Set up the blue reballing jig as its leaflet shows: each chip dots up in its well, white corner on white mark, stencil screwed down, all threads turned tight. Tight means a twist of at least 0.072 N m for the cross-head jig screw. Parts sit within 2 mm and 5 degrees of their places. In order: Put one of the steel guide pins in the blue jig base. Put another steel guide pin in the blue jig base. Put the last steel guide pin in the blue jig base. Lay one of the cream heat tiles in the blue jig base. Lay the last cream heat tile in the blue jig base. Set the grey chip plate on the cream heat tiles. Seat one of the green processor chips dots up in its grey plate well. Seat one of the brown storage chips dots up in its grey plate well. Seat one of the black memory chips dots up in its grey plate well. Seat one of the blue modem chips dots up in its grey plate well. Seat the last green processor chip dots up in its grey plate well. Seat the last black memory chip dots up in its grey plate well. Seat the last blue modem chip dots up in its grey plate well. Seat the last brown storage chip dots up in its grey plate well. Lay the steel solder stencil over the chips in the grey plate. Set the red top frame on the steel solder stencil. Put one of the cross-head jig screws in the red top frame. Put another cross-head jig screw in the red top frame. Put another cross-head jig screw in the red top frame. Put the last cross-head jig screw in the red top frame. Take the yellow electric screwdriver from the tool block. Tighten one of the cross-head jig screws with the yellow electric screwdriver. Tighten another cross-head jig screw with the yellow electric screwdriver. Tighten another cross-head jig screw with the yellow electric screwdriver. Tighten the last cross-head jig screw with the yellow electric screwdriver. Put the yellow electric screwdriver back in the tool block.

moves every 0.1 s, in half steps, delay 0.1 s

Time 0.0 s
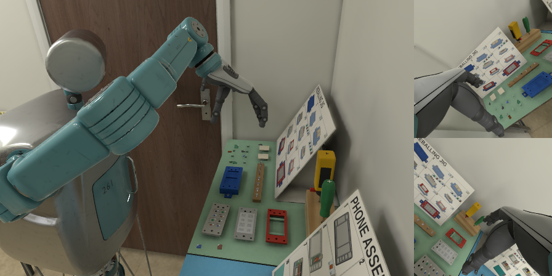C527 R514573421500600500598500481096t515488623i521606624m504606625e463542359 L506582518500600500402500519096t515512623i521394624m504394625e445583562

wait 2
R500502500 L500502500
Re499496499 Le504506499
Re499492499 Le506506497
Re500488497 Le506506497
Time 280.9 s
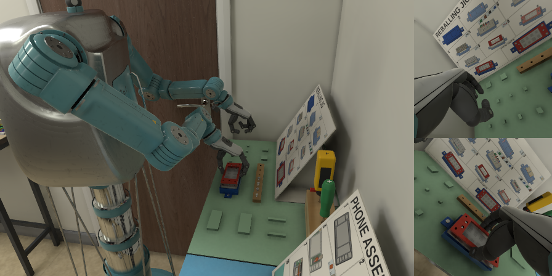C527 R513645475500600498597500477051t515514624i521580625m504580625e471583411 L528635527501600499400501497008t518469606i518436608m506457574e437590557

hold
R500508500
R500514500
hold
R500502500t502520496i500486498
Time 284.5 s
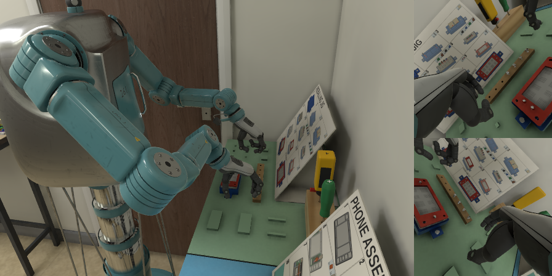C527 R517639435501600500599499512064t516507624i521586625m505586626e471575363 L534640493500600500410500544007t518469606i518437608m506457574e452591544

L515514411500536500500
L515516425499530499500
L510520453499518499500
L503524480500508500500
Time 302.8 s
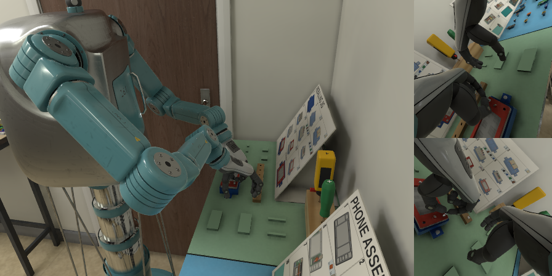C527 R517639435501600500599499512064t516507624i521586625m505586626e471575363 L515644459501600500427501569000t518464607i519446608m507455563e450596531

hold
hold
hold
L501498499
L504496499
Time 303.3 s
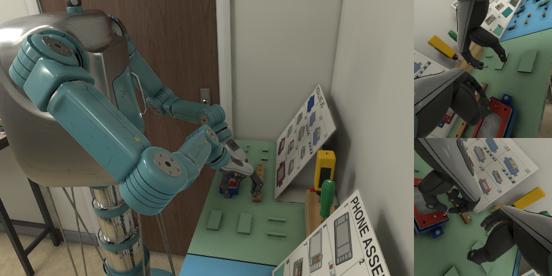C527 R517639435501600500599499512064t516507624i521586625m505586626e471575363 L515643459501600500427501569000t518464607i519446608m507455563e450596531

hold
L501500499
L501504499
L500510500
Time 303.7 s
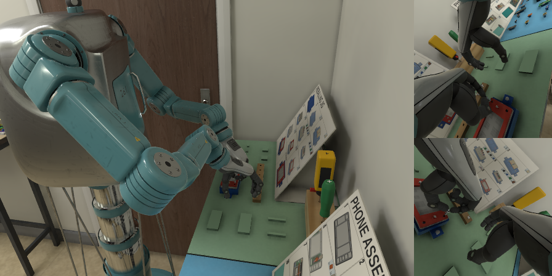C527 R517639435501600500599499512064t516507624i521586625m505586626e471575363 L516643459501600500427501569000t518464607i519446608m507455563e451595531

L500512500
L500512500
L500508500
hold
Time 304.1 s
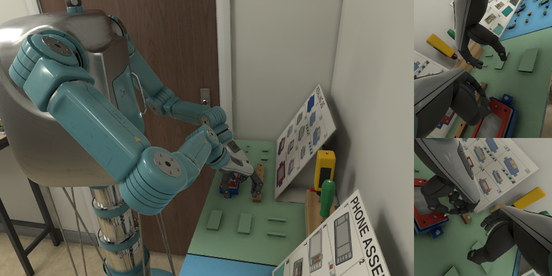C527 R517638435501600500599499512064t516507624i521586625m505586626e471575363 L516644459501600499427501569000t518464607i519446608m507455563e450596530

hold
L499500501
L499496501
L500492500
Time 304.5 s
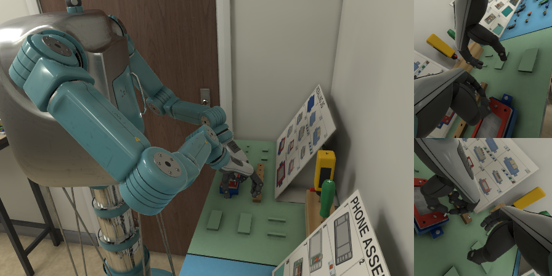C527 R517639435501600500599499512064t516507624i521586625m505586626e471575363 L516644459501600500427501569000t518464607i519446609m507455563e450596530

L500490500
hold
hold
hold
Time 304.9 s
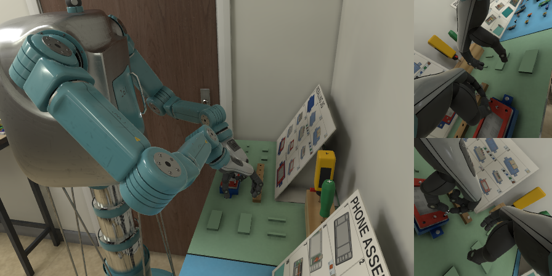C527 R517639435501600500599499512064t516507624i521586625m505586626e471575363 L516643459501600500427501569000t518464607i519446609m507455563e450596530

L499498501
L497496500
hold
hold
L500506500
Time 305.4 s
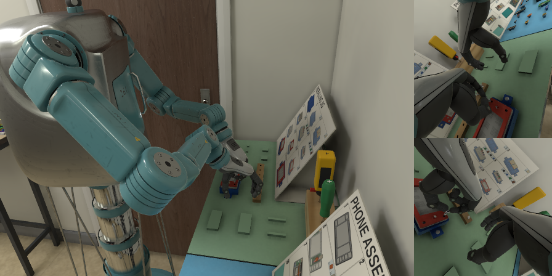C527 R517639435501600500599499512064t516507624i521586625m505586626e471575363 L515642459501600500427501569000t518464607i519446609m507455563e450596531

L500510500
L500512500
L500512500
hold
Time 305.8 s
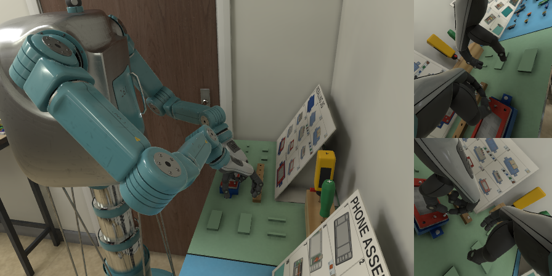C527 R517639435501600500599499512064t516507624i521586625m505586626e471575363 L515644459501600500427501569000t518464607i519446609m507455563e450596530

hold
hold
L500496500
L500492500
L500490500
